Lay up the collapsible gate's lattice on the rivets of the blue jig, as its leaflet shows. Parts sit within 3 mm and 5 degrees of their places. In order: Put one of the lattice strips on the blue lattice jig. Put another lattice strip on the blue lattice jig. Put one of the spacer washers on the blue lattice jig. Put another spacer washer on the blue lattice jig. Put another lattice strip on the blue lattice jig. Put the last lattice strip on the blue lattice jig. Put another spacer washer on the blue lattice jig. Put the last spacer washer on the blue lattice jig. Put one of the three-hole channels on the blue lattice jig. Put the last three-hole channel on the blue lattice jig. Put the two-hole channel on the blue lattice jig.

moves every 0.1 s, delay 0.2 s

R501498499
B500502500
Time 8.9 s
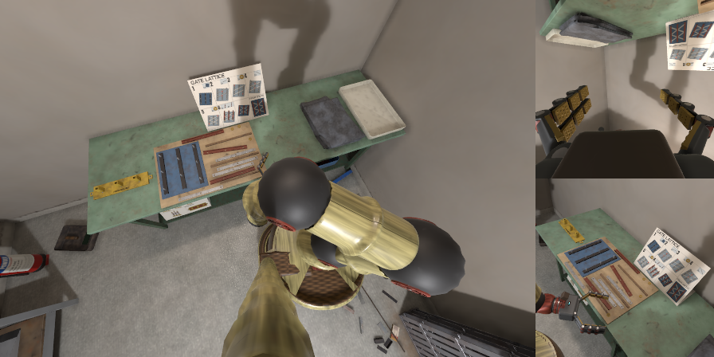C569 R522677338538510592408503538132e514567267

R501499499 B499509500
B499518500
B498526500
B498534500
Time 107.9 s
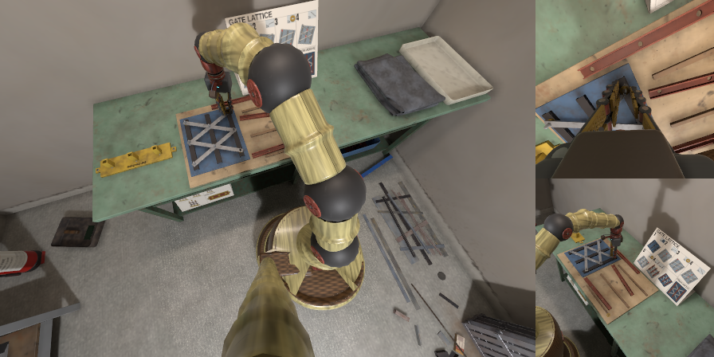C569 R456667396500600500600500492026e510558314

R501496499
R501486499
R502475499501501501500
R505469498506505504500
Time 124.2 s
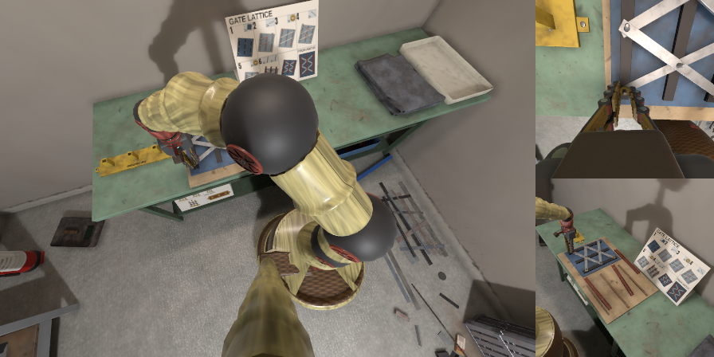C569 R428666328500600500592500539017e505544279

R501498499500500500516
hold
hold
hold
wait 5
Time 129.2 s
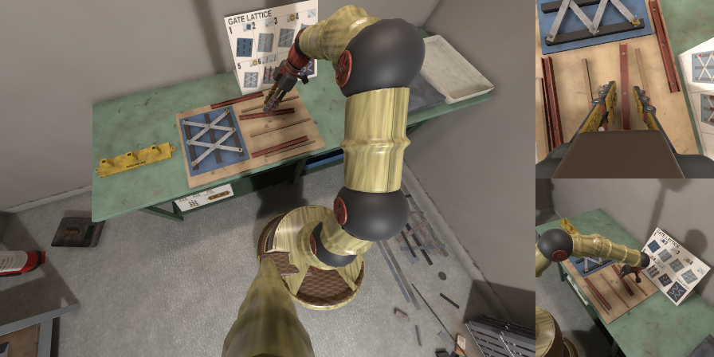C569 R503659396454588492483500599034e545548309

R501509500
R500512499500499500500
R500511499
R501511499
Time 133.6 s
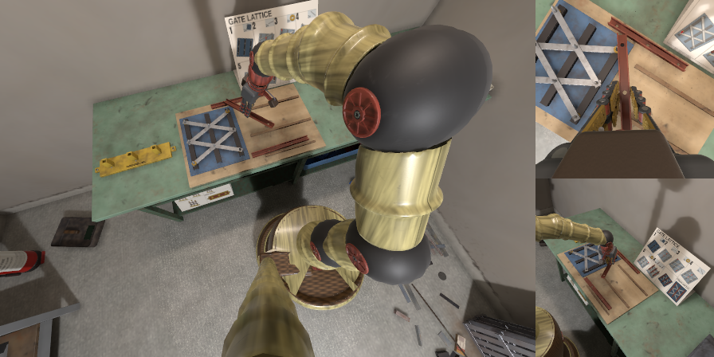C569 R481650381472593524564499577021e538535281

R479501484502519503500
R479503484503519503500
R481506484503518504500
R484508487503516504500
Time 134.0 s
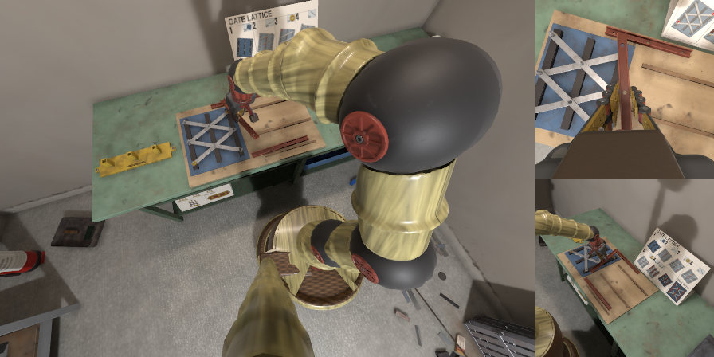C569 R472652374479591535583498556021e536533275

R489510491502513504500
R494509495502510503500
R499506497501507502500
R500502498
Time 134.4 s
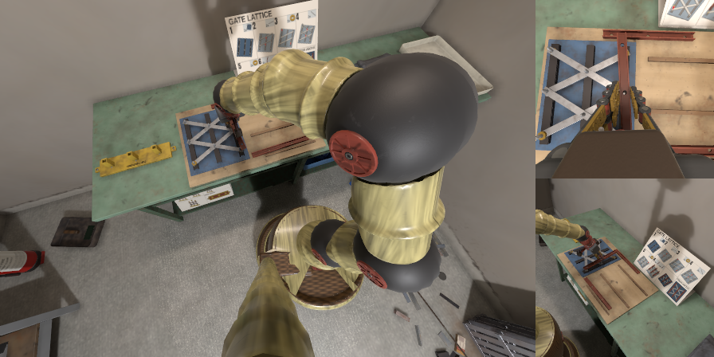C569 R466656370484589543593499536021e532535273

hold
R501497499
hold
R501497499501500500500
hold
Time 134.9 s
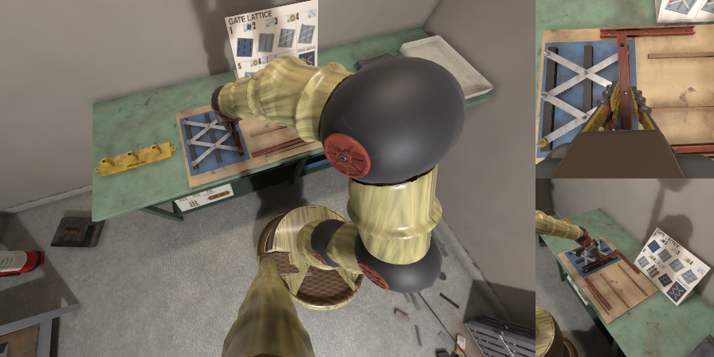C569 R465658370485589544595500532021e531536273

R501498499500501500500
R502499499
R502501499499502500500
R503501499499502500500
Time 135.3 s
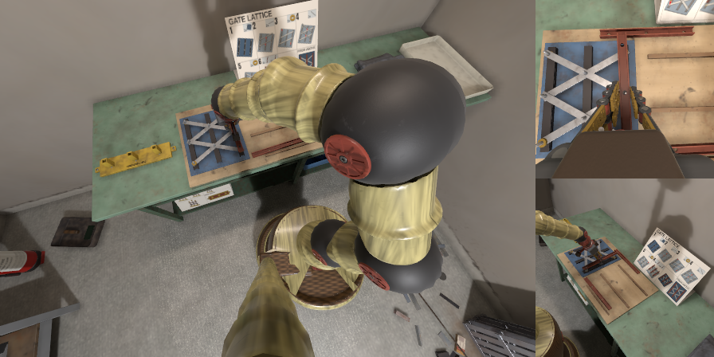C569 R465658370485589544595500532021e531536273

R502501499
R501502499
R501503499
R501503499
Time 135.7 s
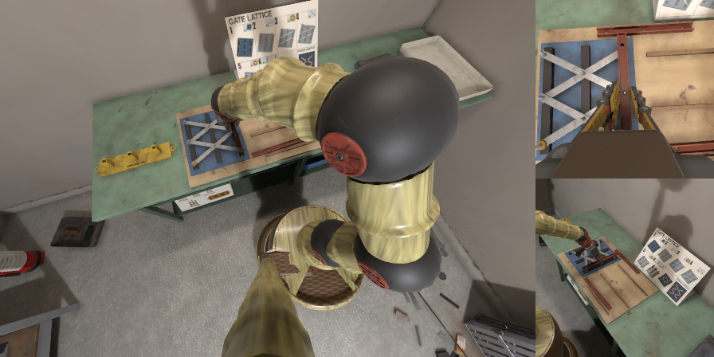C569 R466659370486589543596500530021e531536274

R501503499
R501502499
R501502499500500500500
R501502499
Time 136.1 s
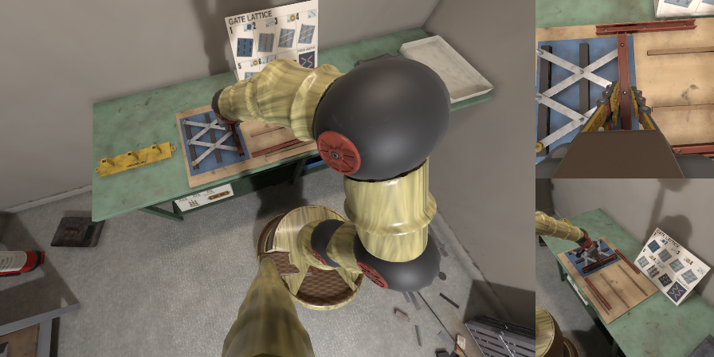C569 R466661370486589543596500530021e530537275

R501502499
hold
hold
R501498499500500500512
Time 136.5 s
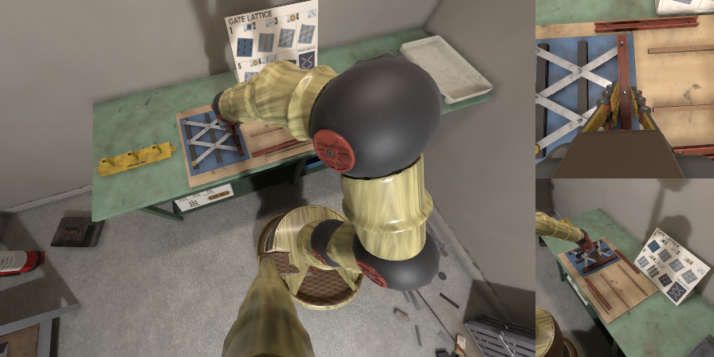C569 R466663370487589543596500530021e529538276

hold
hold
hold
hold
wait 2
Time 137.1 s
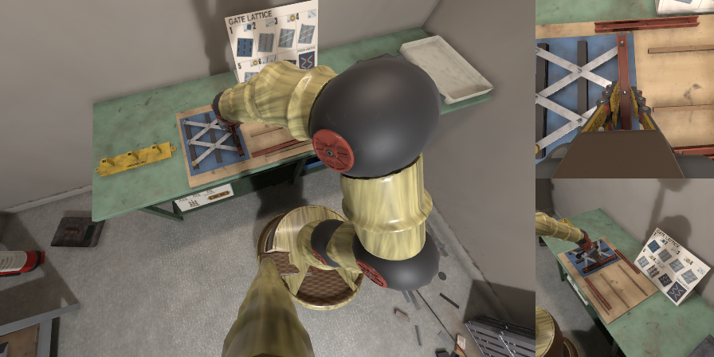C569 R466663370487589543596500530023e529538276

hold
R501496499
R501486499
R501476500500501501500
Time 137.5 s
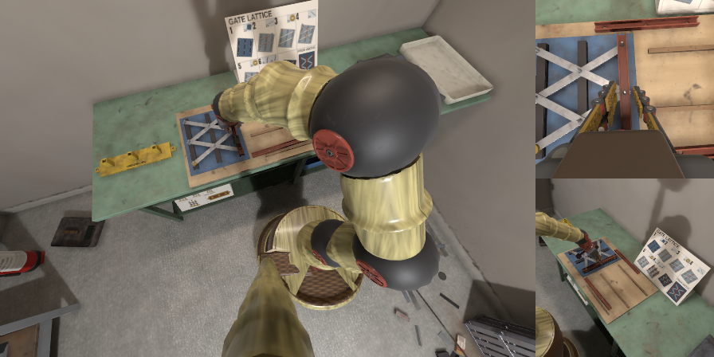C569 R466663370487589543596500530034e529538276

R501473503497506504500
R502478508494512506500
R502484515493516508500
R501488519494516509500
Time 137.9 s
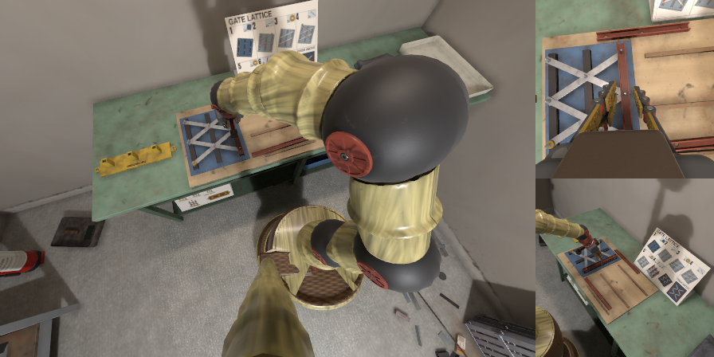C569 R466655371486590542597504524034e531536274

R501491521495516509500
R501493522495516509500
R501495523496517509500
R502497523497517509500
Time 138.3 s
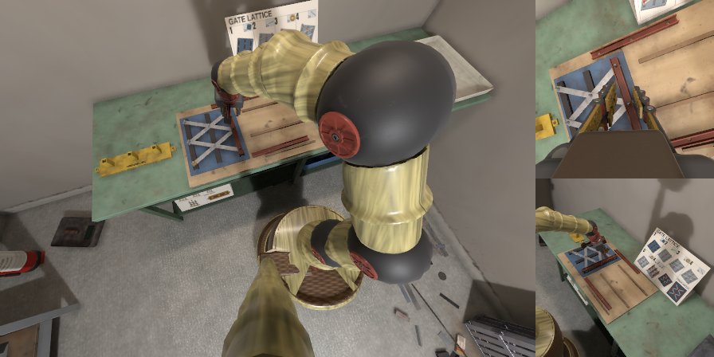C569 R466651379484592537598518499034e531536278

R502497523498517509500
R501497523498517508500
R501498523497517507500
R501498524496517507500
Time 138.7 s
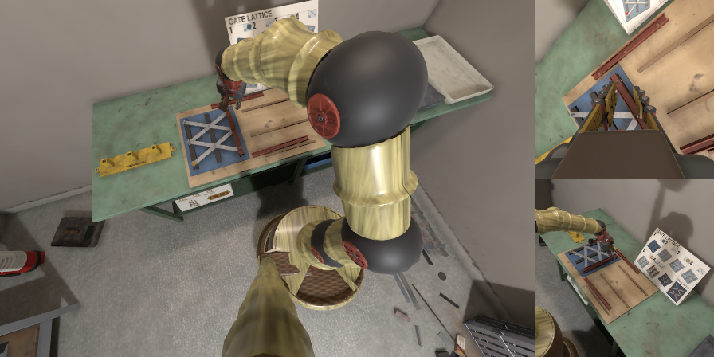C569 R466650389481591536592529474034e529538284

R501499524495517506500
R502500523494517504500
R502500522493517503500
R502500521492517502500
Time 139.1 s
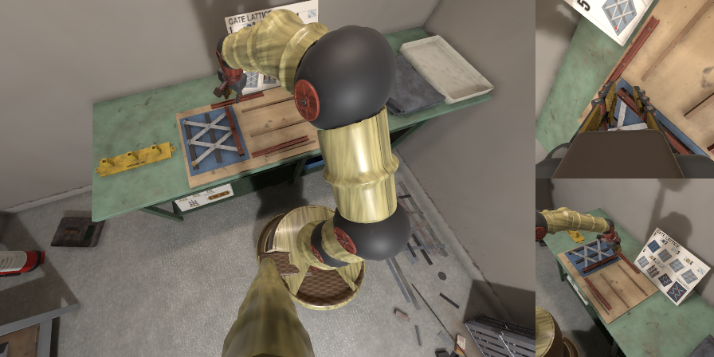C569 R466650399483592534580534450034e526541292

R502502520490516500500
R502504519490516500500
R501506518490516499500
R502507516490516499500
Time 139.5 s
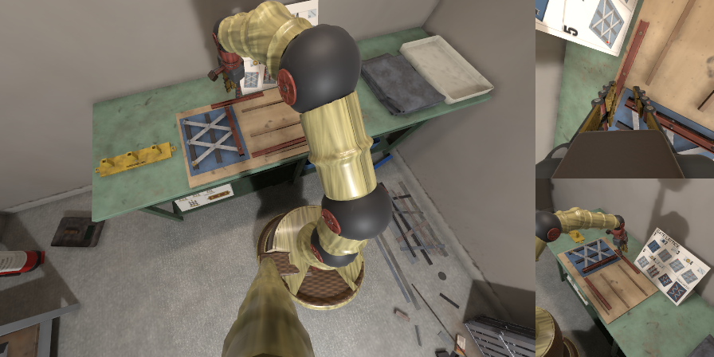C569 R466651408489596524564526428034e522546303

R502510515490515498500
R502513512490515497500
R501513507491513497500
R501510503493511498500
